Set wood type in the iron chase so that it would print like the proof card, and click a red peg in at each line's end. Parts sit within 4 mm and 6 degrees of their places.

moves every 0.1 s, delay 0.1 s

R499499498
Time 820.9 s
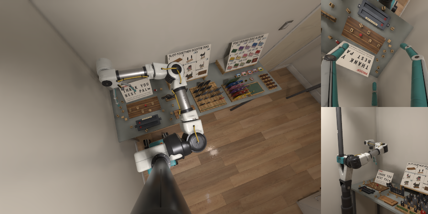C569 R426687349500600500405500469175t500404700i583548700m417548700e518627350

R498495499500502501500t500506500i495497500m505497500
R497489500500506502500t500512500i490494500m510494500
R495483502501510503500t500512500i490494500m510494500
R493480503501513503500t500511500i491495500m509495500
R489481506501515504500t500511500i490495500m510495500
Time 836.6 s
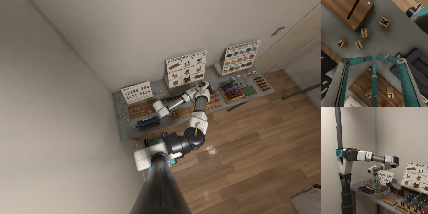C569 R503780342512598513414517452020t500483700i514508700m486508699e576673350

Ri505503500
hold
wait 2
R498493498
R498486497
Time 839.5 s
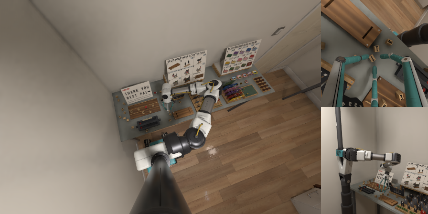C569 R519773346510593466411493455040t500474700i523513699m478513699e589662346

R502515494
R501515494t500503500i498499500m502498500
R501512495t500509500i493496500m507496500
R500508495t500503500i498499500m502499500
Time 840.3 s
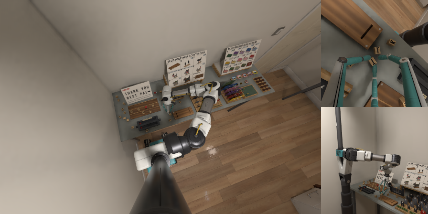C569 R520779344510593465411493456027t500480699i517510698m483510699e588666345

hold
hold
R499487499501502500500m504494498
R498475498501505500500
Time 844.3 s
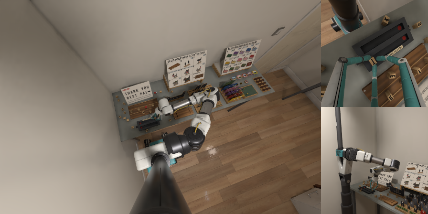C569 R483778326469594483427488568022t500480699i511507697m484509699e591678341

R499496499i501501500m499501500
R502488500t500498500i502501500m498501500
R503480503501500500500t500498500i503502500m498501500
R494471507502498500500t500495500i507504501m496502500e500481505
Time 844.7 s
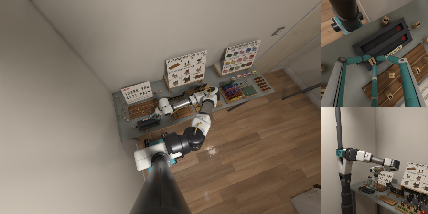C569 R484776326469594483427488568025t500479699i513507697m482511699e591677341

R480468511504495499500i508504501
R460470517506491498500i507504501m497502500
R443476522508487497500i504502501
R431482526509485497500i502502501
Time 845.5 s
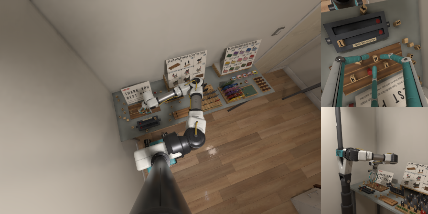C569 R454763340477597491413483546039t500474699i522513699m478513699e562669355

R424497530510483497500
R425499530510483496500
R425500530509483496500
R425502530509483496500e417498485
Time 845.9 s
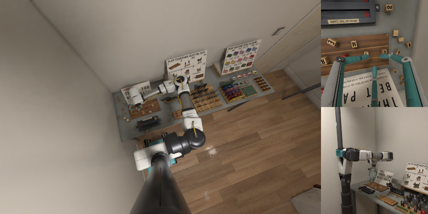C569 R431762351482598497405483527039t500474699i523513699m478513699e536666357

R425505530509483496500
R428512528509484496500
R434519526508485496500
R450525519507489497500
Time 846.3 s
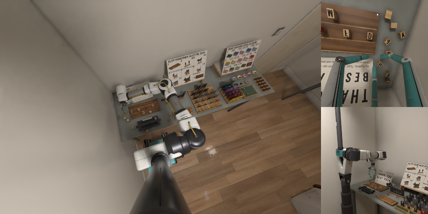C569 R408765361487599502401487507039t500474699i523513699m478513699e509667351

R467527513505493498500
R483520506
R494511503502498500500
hold
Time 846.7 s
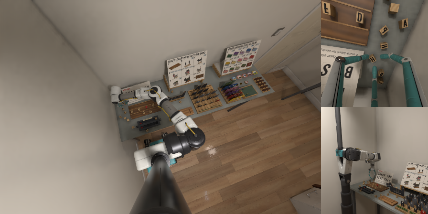C569 R398773366490599505401490499039t500474699i523513699m478513699e492674341

hold
hold
hold
R497503497506502497500
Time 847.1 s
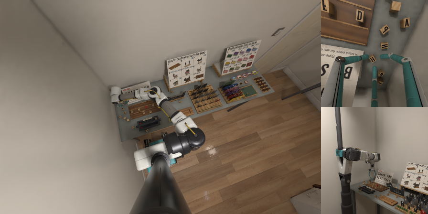C569 R398774366489599506401489498039t500474699i523513699m478513699e491674341

R494508495511503494500
R493512495511503494500
R495515497t500502500i498499500m501499500
R498514501t500507500i493496500m506496500e489507489
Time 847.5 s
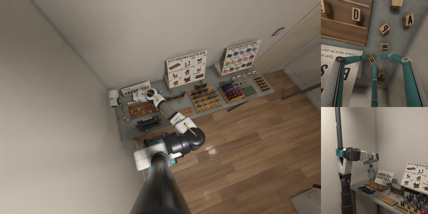C569 R396777366495599515400495500039t500474699i523513699m478513699e487675337

R499512501t500511500i490494500m509494500
R500507501t500501500i499499500m501499500
Rt500504499i494497498m506496498
hold
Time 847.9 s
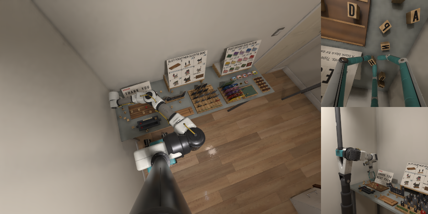C569 R396781367495598517400495500027t500480699i516509699m482511699e484677335

Rt500506498i494497498m507496498
Rt500505499m505495499
hold
hold
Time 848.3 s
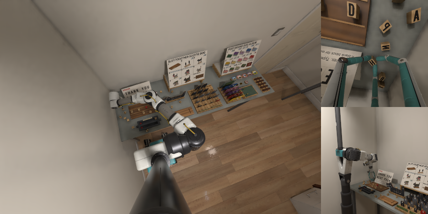C569 R396781367495598517400495500020t500482699i511506697m485511699e484677334

Rm504493498
hold
R501498499
hold
hold
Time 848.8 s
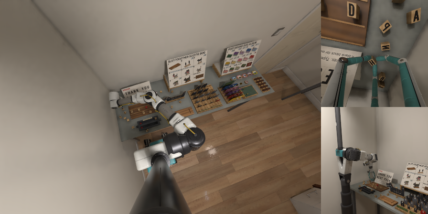C569 R396781367495598517400495500020t500481699i510506697m484511699e484677335

hold
R501484498
R504470496
R514457491500503500500
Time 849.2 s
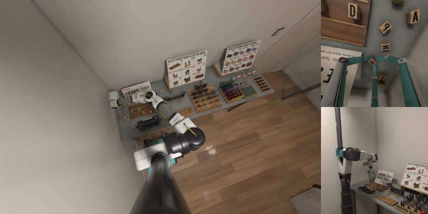C569 R397779367495598517400495500020t500481699i510506697m484510699e485677335

R528454484500507500500e531466530
R546458475499512500500e544465535
R560467468499515500500
R571478462499518499500
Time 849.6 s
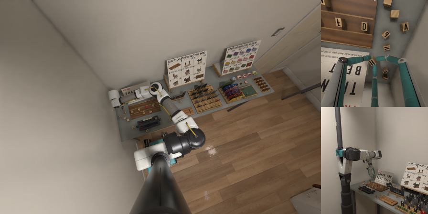C569 R406765362496598517400495508020t500481699i510506697m484510699e494667344

R576487460499519499500
R578493458499520499500e558489522
R578497458498520499500
R577499458499520499500m503493498
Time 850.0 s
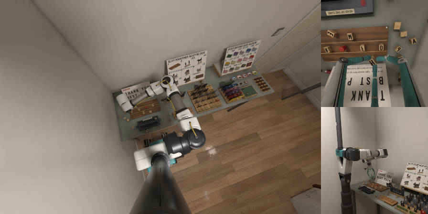C569 R426761351499598518404494526020t500481699i510506697m484510699e513661354

R577501458499520499500
R576504457499520499500
R575507457499520499500e549508505
R573512458500519499500
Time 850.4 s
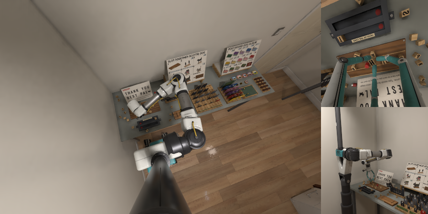C569 R451761338502599517412494546021t500481699i510506697m483510699e530660358

R567518461500518498500
R553525470500514498500
R535528480500510499500
R518522489
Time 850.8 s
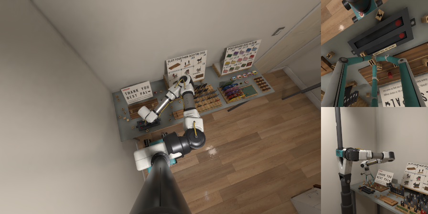C569 R474767325507599516423495564021t500481699i510506697m483510699e543666358

hold
R502504497
hold
hold
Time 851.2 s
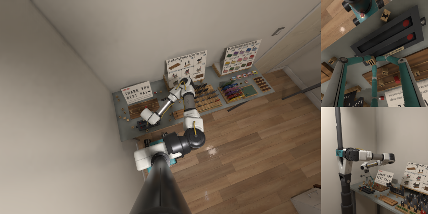C569 R478772323507598516425495566021t500481699i510506697m483510699e546671357

hold
Rm506494498
hold
R498499499
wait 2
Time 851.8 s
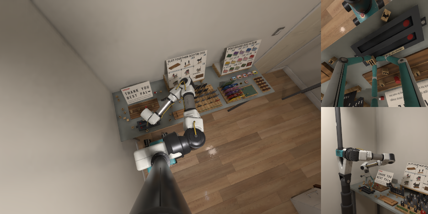C569 R478772323508598516425495566021t500481699i510506697m484510699e546671357

hold
hold
R499504499497501499500
R498508500494501498500
R498510500
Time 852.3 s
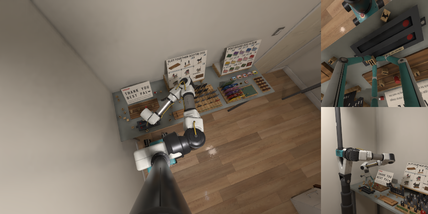C569 R478772323508599515425496567021t500481699i510506697m484510699e545671357

R498509499
R499508499
R500508499e499502499
R501508499
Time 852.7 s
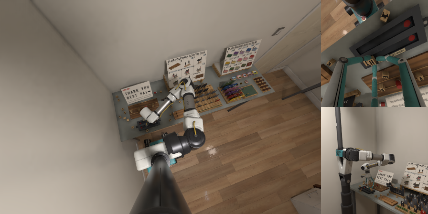C569 R477775323509599510426500567021t500481699i510506697m484510699e546672357

R502507500
R503505500
R503502500
hold
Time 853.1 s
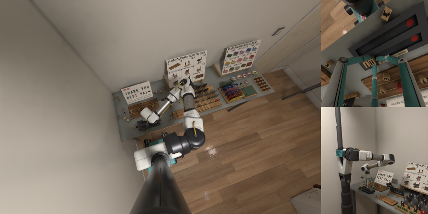C569 R478778324509599510426500567021t500481699i510506697m484510699e546673357

R501500499
hold
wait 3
R499499499t500503499m504495499
R499498499t500501500m501498500
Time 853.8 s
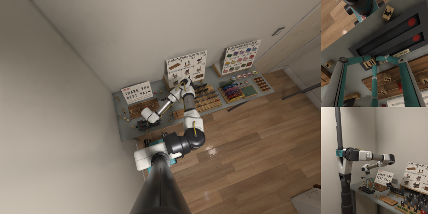C569 R479778324509599510426500567021t500482699i510506697m484510699e547673357

R498498499t500499500i501500500m499500500
R498496499t500499500i501501500m499501500
R499488498t500498500i502501500m498501500
R502480500500502500500t500498500i503502500
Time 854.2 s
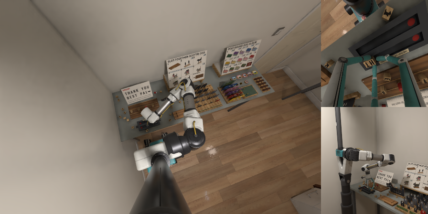C569 R478778324509599510426500567023t500480699i511506697m482511700e546673357

R514476507500509503500t500495500i507504501m496502500
R528478516499517506500t500495500i508505502
R547483529498528510500i507504502e591488484
R560488538497536513500i505503501e612489470
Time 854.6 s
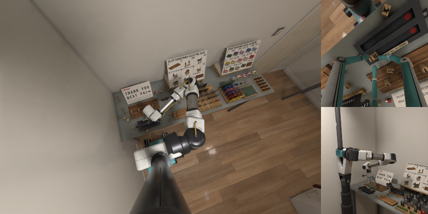C569 R484771327507599509434498575036t500475699i519511698m478513700e554669357

R569492543496541514500m499500500e620487456
R572495545495543514500
R572497546493543514500
R571500546491543513500
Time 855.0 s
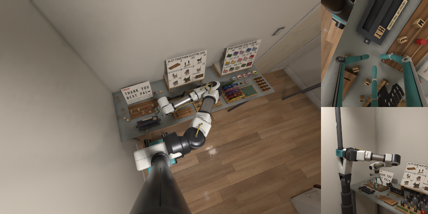C569 R504769340494600504474495596039t500474699i522513699m477513700e589665345

R571503545490543512500
R567506542490541511500
R555510535491533509500e536490459
R540513526493524506500
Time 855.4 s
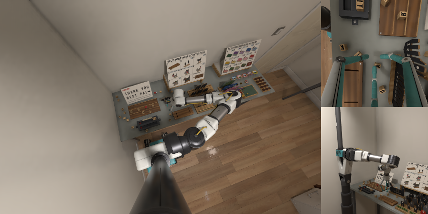C569 R525770355480598498520506598040t500474699i522513699m477513700e614662325

R522510516496514503500
R510506507
hold
hold
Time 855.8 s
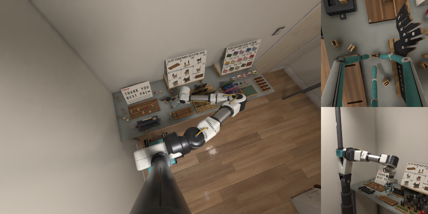C569 R532774360476597497535512593040t500474699i522513699m477513700e618661319

hold
hold
R498505499
R497511499
R496516499
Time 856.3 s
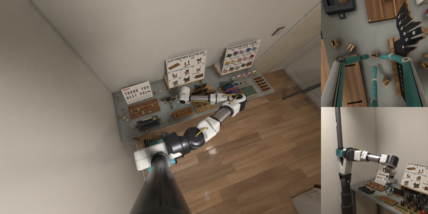C569 R532775360476597497536512593040t500474699i522513699m477513700e618661319

R496516499t500502500i499499501m503498500
R497513498t500508500i494496501m508496500
R497508498t500511500i490494500m510494500
R498504498t500503500i495497499m505497499
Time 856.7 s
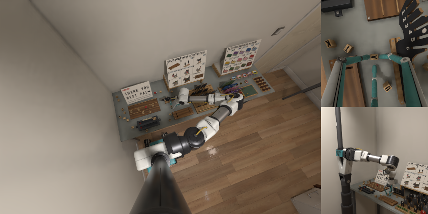C569 R531780360476597497536512593030t500479699i519511700m482511700e617663321

Rt500504498i493496497m506496497
Rt500504498i495495497
Rt500508498i494494498m506497498
Rm504498500
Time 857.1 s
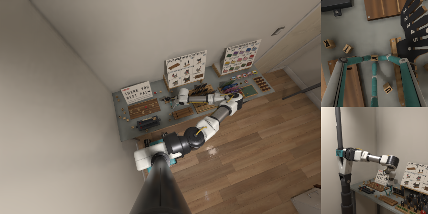C569 R531781360476597497536512593020t500481699i515511699m489506697e616663322

Ri495493499
Ri495492498
hold
R500492498500499500500
R500478498501497500500
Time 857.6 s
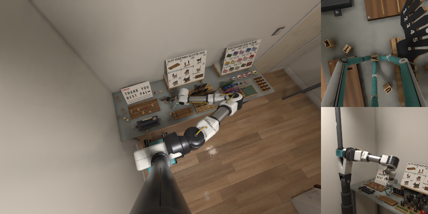C569 R531781360476597497536512593017t500482699i515511699m493504697e616663322

R498459497503488499500
R495441494507476497500
R487434494509463495500
R476435494511454494500e494481510
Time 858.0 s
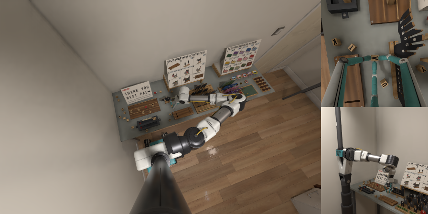C569 R531771360477597497526509596017t500482699i515511699m493504697e619661319

R465444496510450493500
R456454497510448493500
R451465496509447492500i495491498
R448474494508446492500
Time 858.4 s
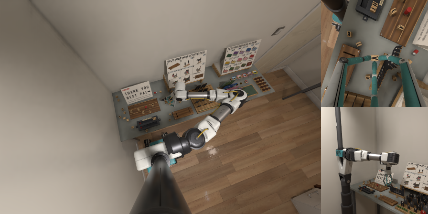C569 R522752359485599499474497596017t500482699i515511699m493504697e614655325

R448482490506446492500e449486544
R448488487505447492500e445487542
R450492483504447492500e445486538
R452496479503447492500
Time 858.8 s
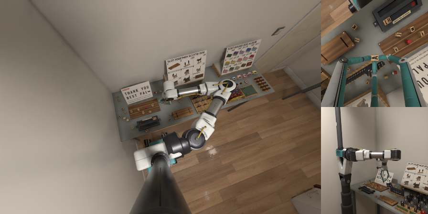C569 R509746357493600501429494570018t500482699i516510700m493504697e598651340

R455498475502446492500
R458499472501446491500
R460501468500446491500e441491523
R462503465499447491500
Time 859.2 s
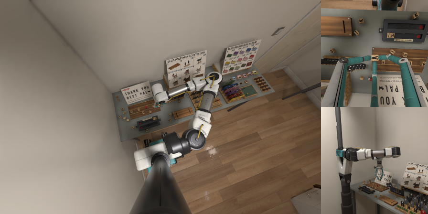C569 R493745350502600502400502510018t500482699i516510700m493504697e579648351

R464507462498447491500
R467511460497447490500
R469517458495447490500
R470524458494447490500
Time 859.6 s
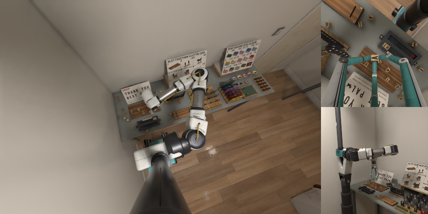C569 R483746340510599505410511459018t500482699i516510700m493504697e558646357

R473535461493449490500e434517502
R478549465493452490500
R486555473494461492500
R493553483495472494500
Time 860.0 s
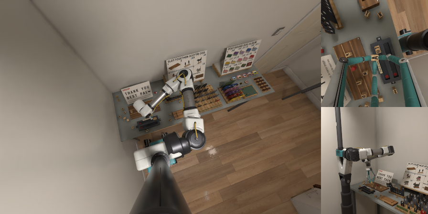C569 R474757327519598507455515412018t500482699i516510700m493504697e536651358

R499539491497483497500
R501523496
hold
hold
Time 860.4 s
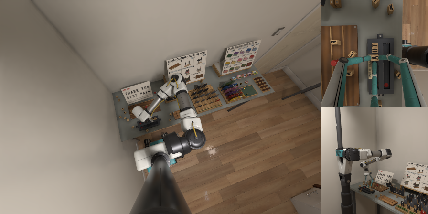C569 R474771323523597508480512403018t500482699i516510700m493504697e528660357

hold
R499499499
R499500499
R499503499500502500500
R498508499500504500500
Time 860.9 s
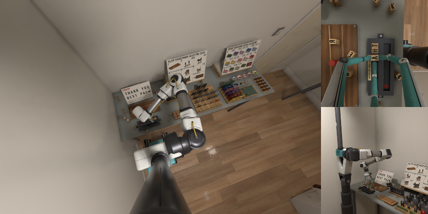C569 R473772323523597508480512403018t500482699i516510700m493504697e528661357

R498510499
R499510499
R499509499
R500508498
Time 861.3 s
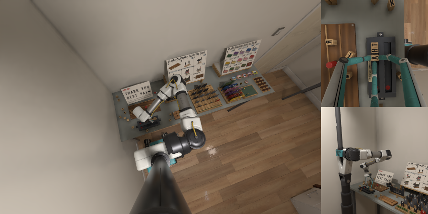C569 R473775323523597507477512403018t500482699i517510700m493504697e528663357

R501508499
R502507499
R503505500
R503502501
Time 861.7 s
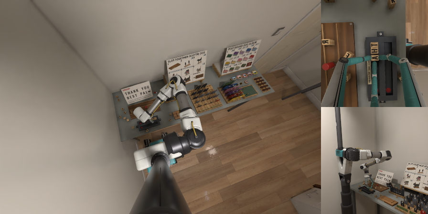C569 R474778323523597507477512403018t500483699i517510700m493504697e528665357

hold
R501500500
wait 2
R499499499t500502500i497495499
R499498499t500499500i500500501
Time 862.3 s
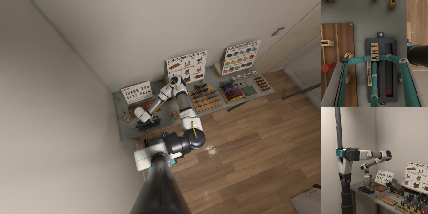C569 R474779323523597507477512403018t500483699i517511700m493504697e528665357

Ri501500500m499501500
R498496499t500498500i501501500m498501500
R496488498t500498500i502501499m497502500
R491480499501502501500t500497500i502501499m497502500
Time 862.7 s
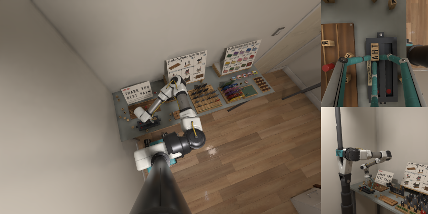C569 R474778323523597507477512403021t500481699i518512700m492505697e528665357

R477475505502508503500t500493500i505502499m489506501
R461476513504516505500t500495501i504501500m489506502
R443480522505524508500t500497500m490505502e480493497
R431486527506529509500t500499500m495503501
